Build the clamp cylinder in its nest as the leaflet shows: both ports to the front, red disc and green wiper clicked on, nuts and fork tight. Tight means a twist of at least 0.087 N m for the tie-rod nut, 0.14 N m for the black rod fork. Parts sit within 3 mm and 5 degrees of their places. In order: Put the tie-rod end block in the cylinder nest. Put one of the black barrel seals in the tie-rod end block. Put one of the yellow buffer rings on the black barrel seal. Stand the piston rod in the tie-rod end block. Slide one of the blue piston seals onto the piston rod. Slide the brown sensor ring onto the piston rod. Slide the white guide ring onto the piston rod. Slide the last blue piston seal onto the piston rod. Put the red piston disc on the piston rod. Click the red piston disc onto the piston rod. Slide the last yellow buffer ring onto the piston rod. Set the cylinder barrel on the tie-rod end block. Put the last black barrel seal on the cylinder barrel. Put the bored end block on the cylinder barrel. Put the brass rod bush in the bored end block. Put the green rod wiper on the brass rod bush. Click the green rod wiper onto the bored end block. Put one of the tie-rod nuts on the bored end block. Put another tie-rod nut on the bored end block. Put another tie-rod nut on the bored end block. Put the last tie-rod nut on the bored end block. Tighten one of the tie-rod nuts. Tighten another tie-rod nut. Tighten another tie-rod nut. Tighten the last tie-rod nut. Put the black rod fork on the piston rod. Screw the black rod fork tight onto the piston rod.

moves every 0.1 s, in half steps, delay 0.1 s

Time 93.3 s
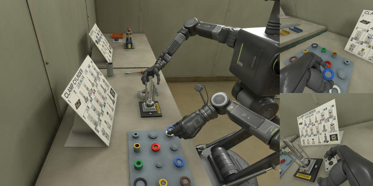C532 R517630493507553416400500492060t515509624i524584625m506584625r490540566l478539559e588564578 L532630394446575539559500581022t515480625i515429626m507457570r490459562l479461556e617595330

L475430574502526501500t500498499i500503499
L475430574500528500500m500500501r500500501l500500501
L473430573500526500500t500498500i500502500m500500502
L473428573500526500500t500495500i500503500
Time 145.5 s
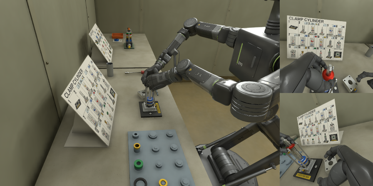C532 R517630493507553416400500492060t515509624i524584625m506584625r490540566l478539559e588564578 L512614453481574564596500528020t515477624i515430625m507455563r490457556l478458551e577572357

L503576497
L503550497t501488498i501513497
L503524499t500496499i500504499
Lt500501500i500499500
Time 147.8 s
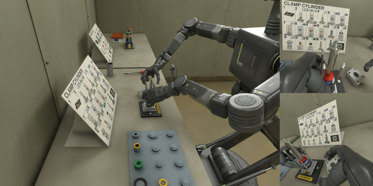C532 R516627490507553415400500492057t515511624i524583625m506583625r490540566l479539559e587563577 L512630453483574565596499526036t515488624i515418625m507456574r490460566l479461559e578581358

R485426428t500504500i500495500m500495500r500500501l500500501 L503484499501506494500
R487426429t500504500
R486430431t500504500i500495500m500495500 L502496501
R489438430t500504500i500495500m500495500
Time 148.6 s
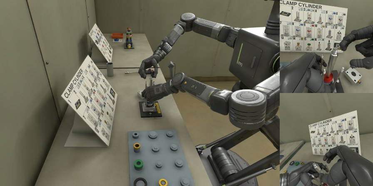C532 R511604462507553416400500492036t515521624i524572625m506572625r490540566l479539560e576555566 L512627453489575566597495522036t515488624i515418625m507456574r490460566l478461560e578577358

R504506465t500508498i500495499m500495499r500500499l500500499
Rt499493501i501504501m500503501r500500502l500500501
R502500494
Ri500504501
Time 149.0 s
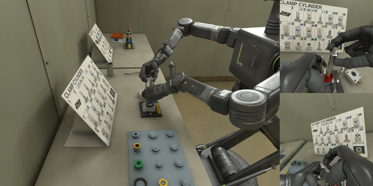C532 R512605455507553416400500492024t515529623i524568625m506568624r490540565l478539558e573561563 L512627453489575566597495522036t515488624i515418625m507456574r490460566l478461560e578577358

hold
hold
hold
R503498497498498499500
R504500495t500502501i500496500m500498501
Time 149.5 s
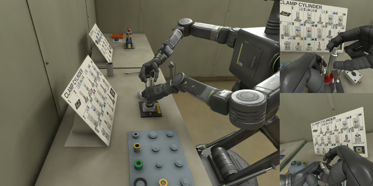C532 R512605455507553416400500492034t515523624i524572626m506571625r490540566l478539559e573562563 L512627453489575566597495522036t515488624i515418625m507456574r490460566l478461560e578577358

Rt500504501i500494500m500496501
R503498497i500494499m500495500
Rt500506500i500494500m500494500
Rt500506500i500494500m500494500
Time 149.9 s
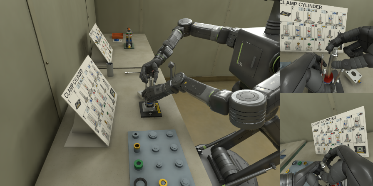C532 R512606455508552415400500491025t515526625i524566625m506567625r490540566l478539559e572562562 L512627453489575566597495522036t515488624i515418625m507456574r490460566l478461560e578577358

Rt500506500m500495500
Rt500506500i500494500m500494500
Rt500506500i500494500m500494500
Rt500504500i500494500m500494500
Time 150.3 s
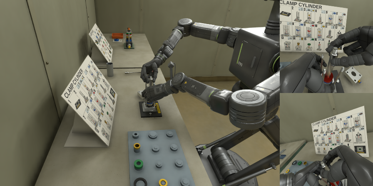C532 R512606455508552415400500491013t515532625i524560626m506561626r490540566l478539559e572562562 L512627453489575566597495522036t515488624i515418625m507456574r490460566l478461560e578577358

Rt500504499i500498499m500498499
Rt501515495i499495498m499494497r500500498l501500499
Rt503525490i498490495m499490494r500500497l501500497
Rt504531486i497486494m499486492
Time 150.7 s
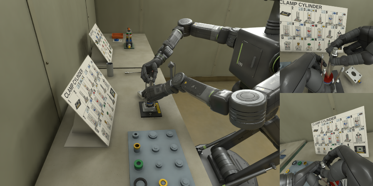C532 R512606455508552415400500491010t515534625i524558626m506560626r490540565l479539559e572562562 L512627453489575566597495522036t515488624i515418625m507456574r490460566l478461560e578577358

Rt503529487r500500497
Rm499485493r500500497l501500498
Ri497486495l501501498
Rr500500497l500501498
Rr500500497l500500498
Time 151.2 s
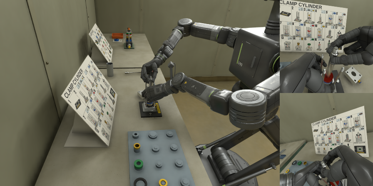C532 R512606455508552415400500491008t515535624i524557625m506560625r490540561l479540555e572562562 L512627453489575566597495522036t515488624i515418625m507456574r490460566l478461560e578577358

hold
Rr500501497l500501498 L503496499501500503500
Lt500494500i500506500
Lt500489500i500511500
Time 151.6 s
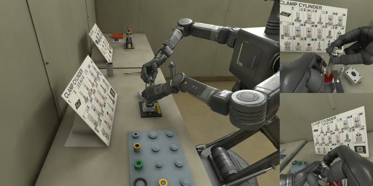C532 R512606455508552415400500491008t515535624i525556626m505560625r491541558l479540553e572562562 L512627453488574566597496522036t515488624i515418625m507456574r490460566l478461560e578577358

Ri496486494r499501499l500501499 L500498500t500488500i500512500
Lt500489500i500511500
Lt500493500i500505500
Rt504528488r500501499 Lt500498500i500504500
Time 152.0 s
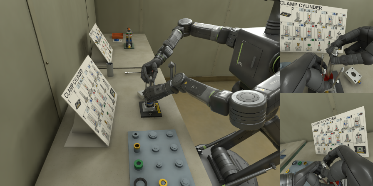C532 R512605455508552415400500491008t514535624i523557625m505560625r490542557l478542552e572562562 L512627453488574566597496522017t515475624i515432625m507456574r490460566l478461560e578578358

Lt500498500i501500500
Lt501496499i501508498r500500499l500500499
Lt501487496i502516495m500500497r500500497l501500497
Lt502480493i503523492
Lt501485495i502517494m500500497r500500497
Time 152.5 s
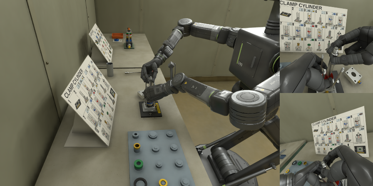C532 R512605455508552415400500491008t515535624i523557625m505560625r490542556l478542551e572562562 L512627453488574566597496522008t515470623i516437624m507456573r490460565l478461559e578578358

Lt502486496i503516495m500500497r500500497l501499497
L505502498m500500497
L503510497t501488497i502514496m500500497r500500497
L503516497t501491498i501511497m500500497r500500497l500500498
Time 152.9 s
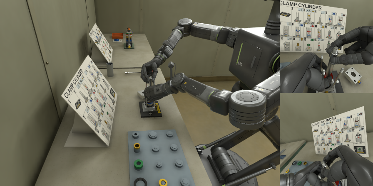C532 R512605455508552415400500491008t515535624i523557625m505560625r490542556l478542551e573562563 L512627453488574566597496522004t516467622i517440623m507456569r490460561l479460555e578578358

L505524498t500495499i500507498m500500497l500500498e498508506
L504528495t499498500i500503500m500500497r500499497l500500498e501512503
L506532496t498501500i499500500m500500497l500499498e501518503
L506536496t498508501i498493502m500500499r500498499l500499499
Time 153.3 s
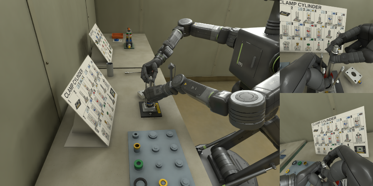C532 R512606455508552415400500491008t514535624i523557625m505560625r490542556l478542551e572562562 L512628454488574566598497522004t517468623i517441623m507456565r490460558l479460553e578578358

Lm499500503r499499503l500500502
L506526496t497502501i498496502m499500505r500500504l500501504
L508514497t499494499i499500501
L508504497i499499501m500500502r500500502
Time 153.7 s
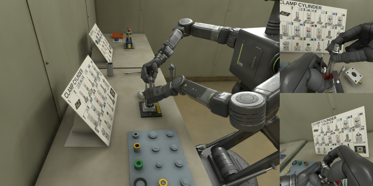C532 R512606455508553415400500491008t514535624i523557625m505560625r490542556l478542551e572562562 L512629453487573567598498522011t516474624i517442623m506456567r490459560l479460554e578579358

L506498496t500499500i498495502m500500502r500500502l500500502
L506496496t500506501i498489502m500501504r500501503
Lt500514501i498482502m500500505r500502503l500500502
Lt500514501i498480501m500501504r500501503l500500502
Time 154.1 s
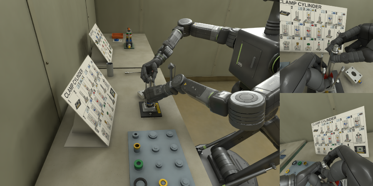C532 R512606455508552415400500491008t515535624i523557625m505560625r490542556l478542551e572562562 L512628454488574566598496522009t515472624i517438624m506456570r490459563l478460557e578578358

Lt500509500m500500503
Li500496500m500500501
Li500501500r500499501l501500501
Li500503500
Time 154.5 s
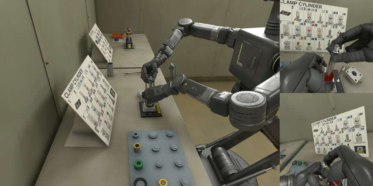C532 R512606455508553415400500491008t515535624i523557625m505560625r490542556l478542551e572562563 L512629453488574566597496522031t515485624i515420625m506457574r490460566l478460559e578579358

Rt503528488r500501500
Li500501500
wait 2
L502508501498500504500
L501518503497500507500t500497500i500503500
L502516501t500492500i500508500
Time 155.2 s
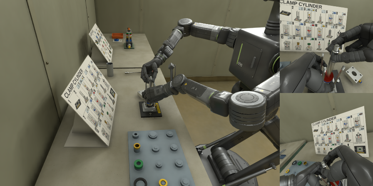C532 R512605455508553415400500491008t514535624i523557625m505560625r490543556l478542551e572562563 L512629453488574566597497522031t515485624i515422625m506457574r490460566l479460559e578579358

Lt500498500i500503500
Lt500496500i500504500m500500498r500500498l500500499
Lt500496499i500504499m500500497r500500497l500500498
Lt500499500i500502500m500500501r499500500l500501501
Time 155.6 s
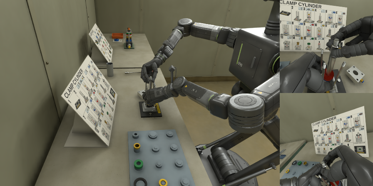C532 R512605455508553415400500491008t514535624i523557625m505560625r490543556l478542551e572562562 L512631453486575565597499522024t515480624i515427625m506457573r490460565l479460559e578581358

Lt500497500i500499500m500500502r500500501
Lt500498500i500503500m500500501l500500501
Lt500497500m500500498r500500498l500499498
L500492500t500497499i500505499m500500497r500500497l501500497
L502488501t500496499i501505499m500500497l501500497
L502488501m500500497r500499498
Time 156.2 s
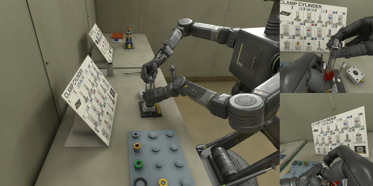C532 R512605455508552415400500491008t514535624i523557625m505560625r490543556l478542551e572562562 L512631453486575565597499522021t515478624i515429625m506457572r490460563l479461557e578581358

L503492499r500499498l500499498
Li500503500m500499498
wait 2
Lt500499500i500501500
Lt500501500i500500499m500501501
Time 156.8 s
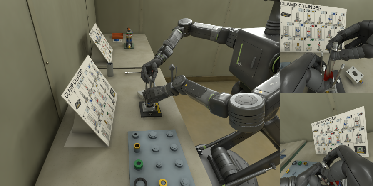C532 R512605455508552415400500491008t514535624i523557625m505560625r490543556l478542551e572562562 L512630453486575565597499522017t515476624i516431625m506456569r490459561l479460555e578580358

Li500499500
Lt500502500i500498500
Lt500503500i500497500
Lt500504500i500497500
Lt500510500i500489500m500500502r500500502l500500502
Lt500509501m500500503l500501502
Rt502527488i497485493 Lt500508501m500500504l500501503
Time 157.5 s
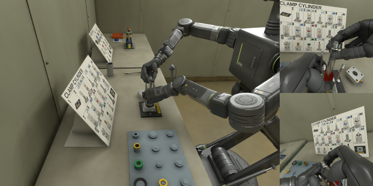C532 R512605455508553415400500491008t514535624i523557625m505560625r490543556l478542551e572562562 L512630453486575565597499522028t515483624i516423625m506457570r490459562l479460556e578581358

Lr500500502l500501503
Ll500500502
Lr500500502
hold
Lr500501501
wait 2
L504484469e512482477
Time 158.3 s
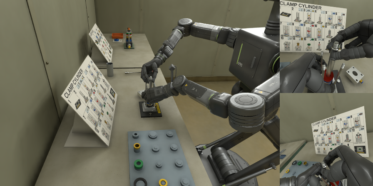C532 R512605455508553415400500491008t514535624i522556625m505559625r490543556l478542551e572562562 L512630453486575565597499522036t515489625i516418625m506457574r490460566l478461559e578580358

L507470438e527468453
L507460412e542460433
Rt502521492i499489496m500489496 L509464402i500501501e551462431
Rt500507498i500496499m500496499 L509478393t500499500e558466431
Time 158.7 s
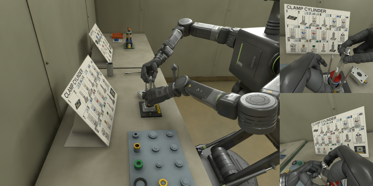C532 R512605455508553415400500491008t514535624i522556625m505559625r490543556l478542551e572562562 L513625443486575565597499522036t515489625i516418625m506457574r490460566l478461559e583576350

Rt500499500i500501500m500501500 L509496393t500498500e562476437
Rt500499500i499501500m500501500 L508510390t500496500i500504500e565482441
Rt500499500i499502500m500502500 L506510389t500498500i500502500e564478447
Rt500498500i499502500m500502500 L508514390t500497500i500503500e557478457
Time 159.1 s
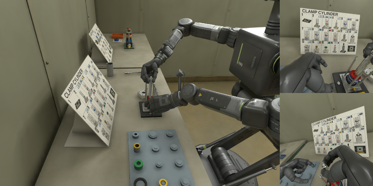C532 R512606455508553415400500491012t514533625i523558626m505561625r490543556l478542551e572562562 L515624421486575565597499522034t515487625i516420626m506457574r490460566l478461559e596570337

Rt500495500i500506500m500506500r500499501l500499501 L508512390499502502500t500496499i500504499m500500498r500499498l501500498e555474463
Rt500489500i501512500m500511500r500500503l500498504 L508512390t499499500i499500500m500500501r500500501l501500500e550468469
R500496504t501490500i501512500m501510500r500499504l500499503 L507512392500502500500t499499500i499500500e540462478
R499492523i501508500m501506500r500499503l501498503 L507512407e530466485
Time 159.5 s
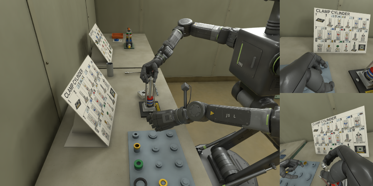C532 R512606455508553415400500491023t514528625i522564626m505567626r490542557l478541553e572562562 L516627399486575565598500522028t516483624i515424625m506457573r490460565l479461558e607565329

R497488547i501503500r500497504l501499504 L506508420500500500500l500500501e527488488
R498490560t501500500i501500500m500499500r500498504l501499504 L505508428i500501500e536524483
R504510567t500497500i501503500m500503500 L507508418t500499500
R511538572t500499500i500501500m500501500r500500502l500500502 L509514402500502500500t500498500i500502500
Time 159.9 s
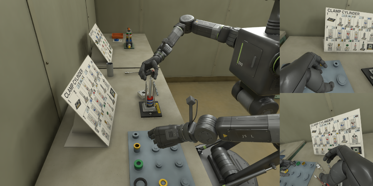C532 R511604462508552415400500491036t515521625i523572626m506572626r490540562l479539557e575556565 L517629381485574565598500522029t515484624i515423626m506457574r490460566l479461560e614563326

R516552570t500495500i500506500m500506500r500500502 L507508392t501495499i501505499m500500499r500500499l500500499
R520562565t500499500i500501500m500501500 L508512390t500499500i500502500m500499500l500501500
R520566565t500494500i500506500m500506500r500500502 L507512392t500497500i500504500m500500499l500500499
R517568566t500499500i500501500m500500499 L508514395t500500501i500499500m500500501l500500501
